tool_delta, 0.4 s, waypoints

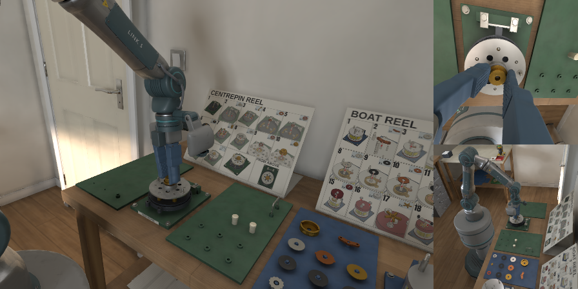R -93 340 593, 10 99 -11, 72 -14 -68, 26. Base. Camera 431, 3 37 93, 100 -7 0

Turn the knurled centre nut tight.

R497499500500498522498 B500500500
